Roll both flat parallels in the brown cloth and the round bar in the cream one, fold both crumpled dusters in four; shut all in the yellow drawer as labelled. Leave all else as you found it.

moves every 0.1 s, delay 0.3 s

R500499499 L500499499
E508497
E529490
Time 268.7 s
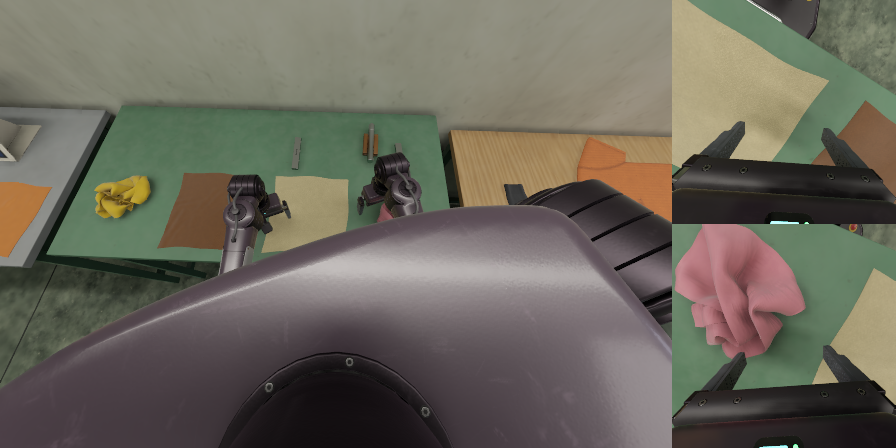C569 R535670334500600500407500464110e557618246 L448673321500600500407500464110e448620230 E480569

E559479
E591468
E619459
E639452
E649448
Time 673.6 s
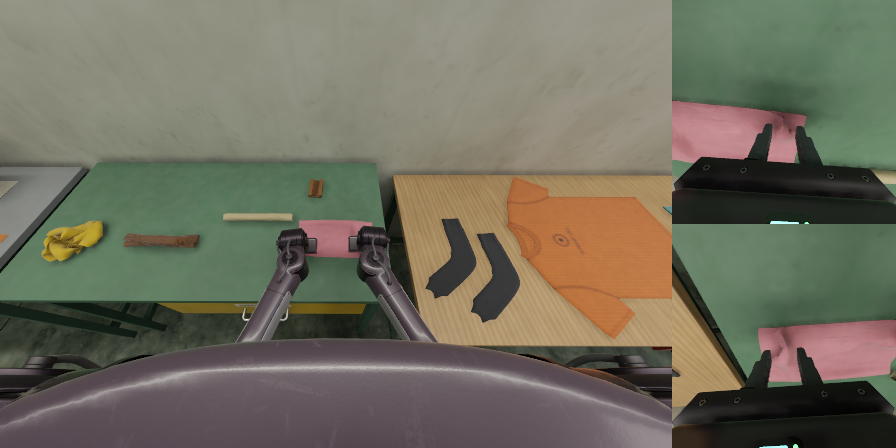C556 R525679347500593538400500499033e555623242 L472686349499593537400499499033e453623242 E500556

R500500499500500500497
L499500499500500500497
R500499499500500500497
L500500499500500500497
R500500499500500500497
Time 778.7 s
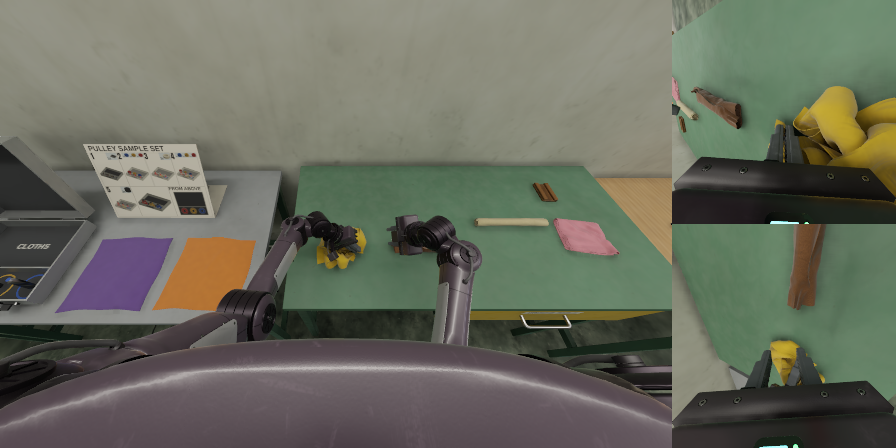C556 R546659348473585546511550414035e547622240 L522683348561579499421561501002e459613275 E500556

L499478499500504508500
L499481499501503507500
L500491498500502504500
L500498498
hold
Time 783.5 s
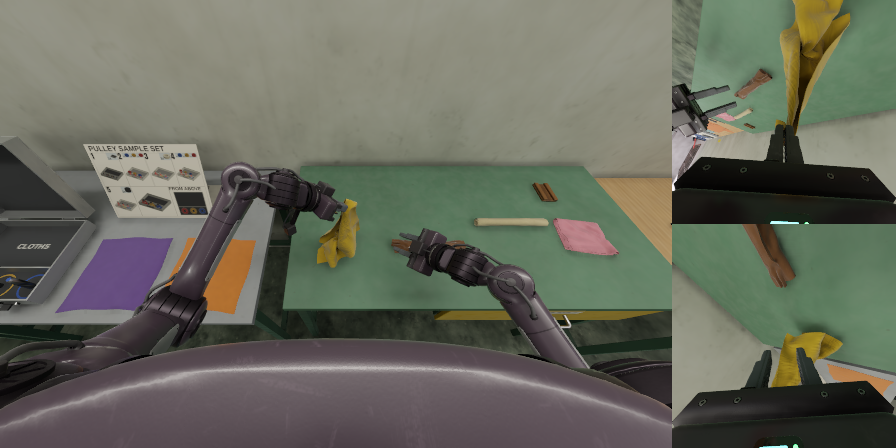C556 R549647336456562565457549424035e602605218 L506622351562568538440511579002e422610274 E500556

R499495495501504508500 L494478500514506500500
R499495495501504507500 L494479499514505501500
R499495494501503507500 L494479499514504503500
R499495494501502508500 L493480499514503505500
R499496493500501508500 L494480499514502505500
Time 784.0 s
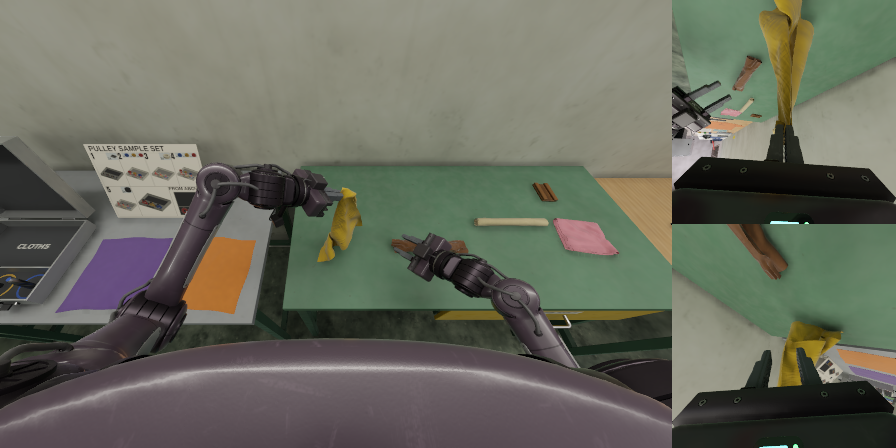C556 R548644334452553570443542429035e599605211 L503608352566557548451484586002e416609271 E500556

R498496493500501508500 L494480500515501505500
R498495494500502508500 L494480499515501506500
R498495494500502508500 L494481498514502506500
R497496493501501508500 L493481499514502505500
R497496493501501508500 L494481499514501505500
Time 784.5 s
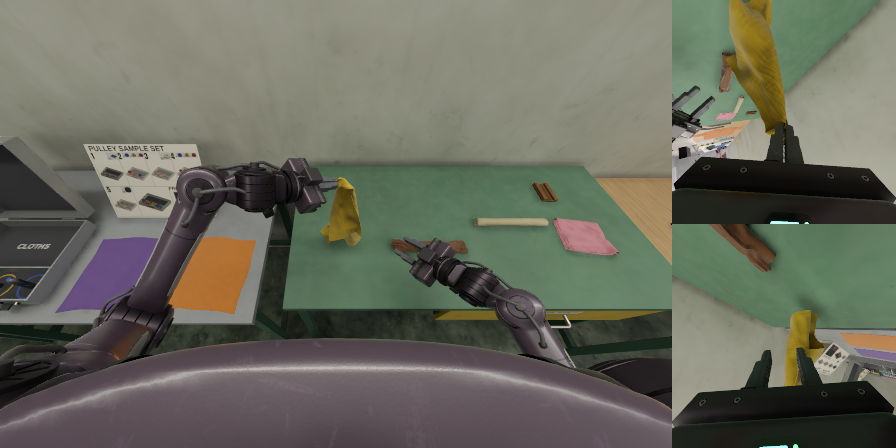C556 R548642331447546571436533431035e596604207 L500598352562550560456459580002e411607269 E500556

R498496494500502507500 L494481499514501506500
R498497494500502507500 L495482499514502506500
R498497495501501507500 L496483499514502505500
R498497495501501507500 L496483498514501505500e497503489
R498497495500501506500 L496484498514501505500e502506488
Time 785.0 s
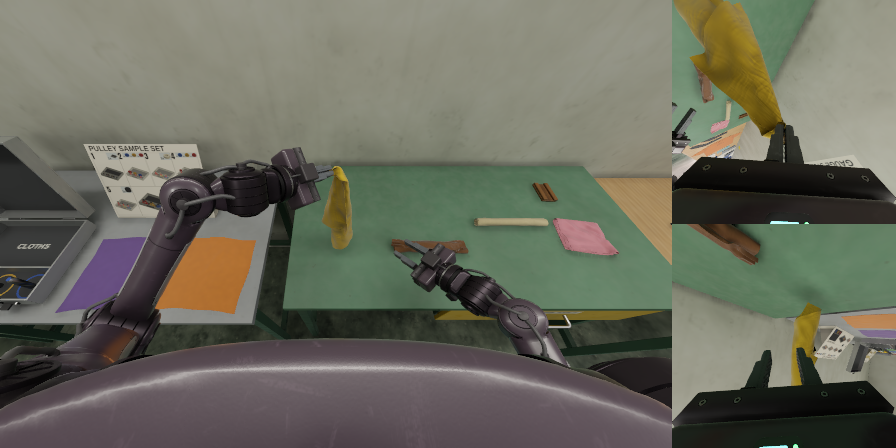C556 R547640328443536573429523433035e593603203 L497588352559539570466433566002e407606267 E500556

R498498496500501505500 L497486499513501505500e501505489
R498498496500501505500 L497487499512500506500e498501493
R498499496499500505500 L497487499511499508500
R498499497499500505500 L497488499511499508500
R498499497500500505500 L497489499511499507500
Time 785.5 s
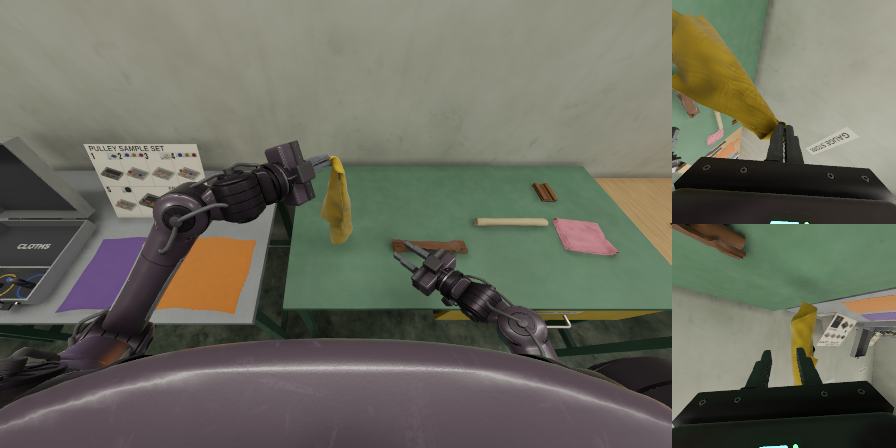C556 R546639326440530574426514435035e590603200 L495580352556528578476415548002e406608261 E500556

R497499497500500505500 L497489498511498507500
R498499497499500505500 L497489498511498508500
R498499497499501504500 L497489499511499508500
R498499497500501504500 L498490499510499507500
R497500497500500504500 L498491499510498507500
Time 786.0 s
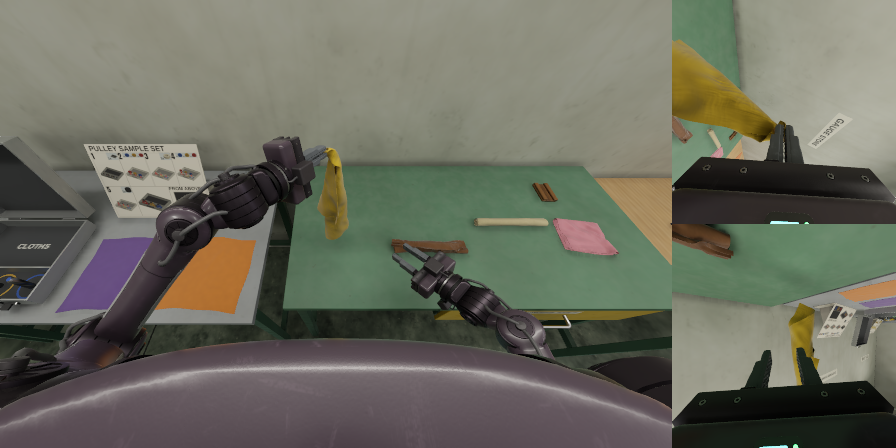C556 R545639325438525574425506435035e589604200 L494574352551520584489405529002e403607260 E500556

R498500497500500504500 L498491499510498507500
R498500498500500503500 L499492498510499507500
R498500498500500502500 L499493498509499506500
L499496499505499503500
R499500499500500501500 L499498499502500501500
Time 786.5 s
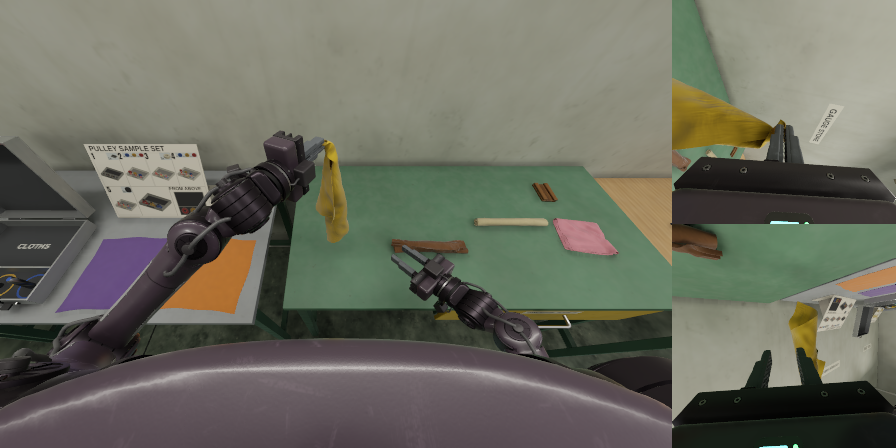C556 R544639324437521574424501435035e588604199 L493570352546510588502401511002e401605259 E500556

hold
R500499499
hold
hold
hold
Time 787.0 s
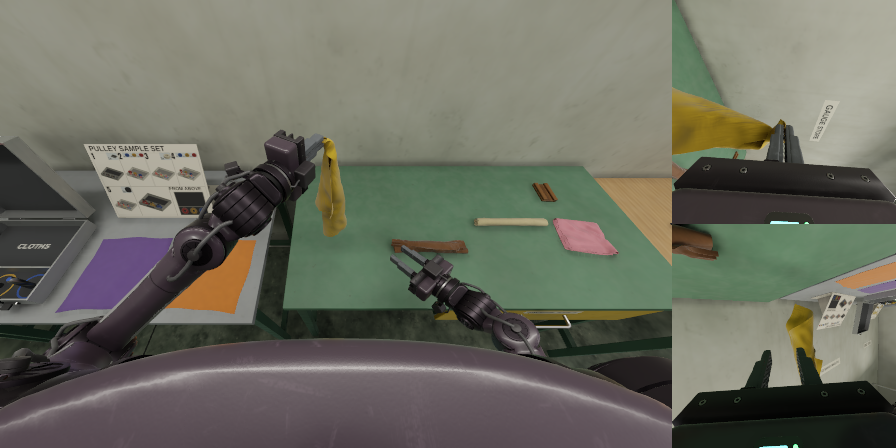C556 R544639324436520574424500435035e587604199 L493569352546509588504400508002e401605258 E500556

hold
hold
hold
R493494500500503500500 L502500502500498500500
R486487502500505500500 L505501506500497500500
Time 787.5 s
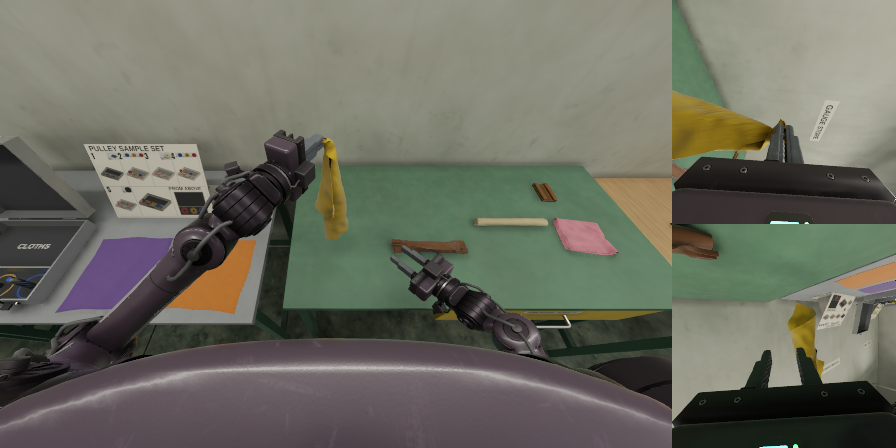C556 R544639324436521574424500435035e587604199 L493569352546509588504400508002e401605258 E500556

R484485503500506500500 L506501507501497500500
R485486503500506500497 L505501507501497500500
R485486503500506500500 L504502506500497500500
R485487503500506500500 L505501505500497500500
R485488503500506500500 L505501505500497500500
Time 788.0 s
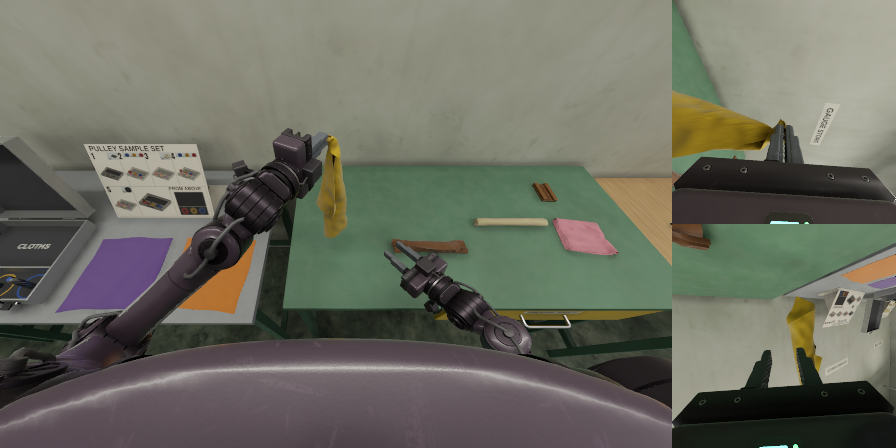C556 R538634326443521579419500442035e580605196 L495570356542509590503400508002e406608262 E500556

R486488504500505500500 L504501505500497500500
R487489504500505500500 L504501505
R488490504500505500500 L504501503500498500500
R492494501e497501500 L502500501
Re513499502
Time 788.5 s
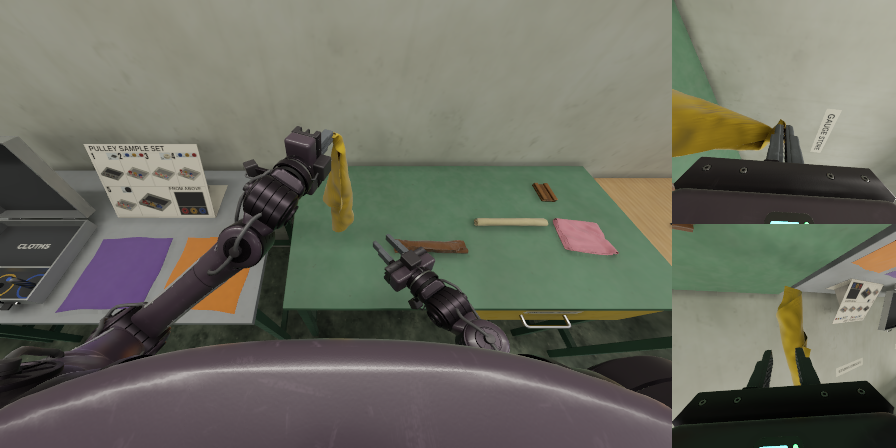C556 R530627328452521585413500451032e570606194 L498571359537509592503400509002e412609266 E500556

Re520498503
R499498500501502500500e513500504 L502499499
R493495503501504500500e497503502 L502500501501499500500
R489493504500505500500 L502501502501498500500
R487492505500505500500 L501500502500498500500
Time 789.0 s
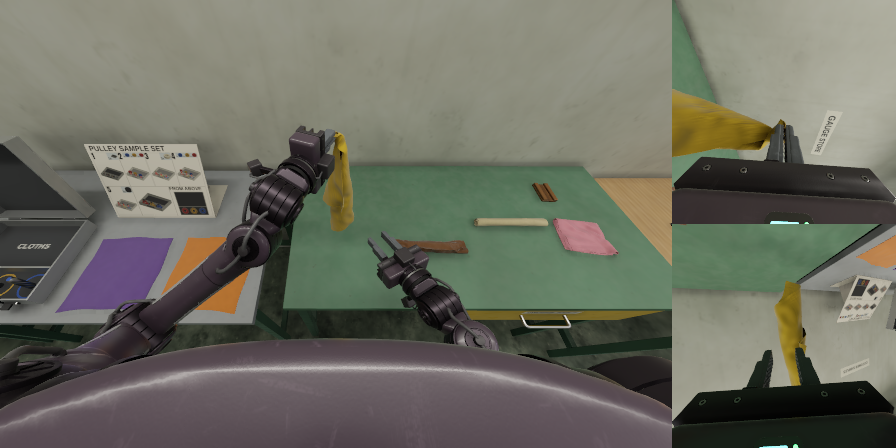C556 R527625329455521587411500454032e574606194 L499571360536509593503400509002e413610267 E500556

R487492505500505500500 L502500502500498500500
R488493506500504500500 L503500502
R490494506500504500500 L503501501500499500500
R490494506500505500500 L503501501500498500500
R489494507500505500500 L503500501
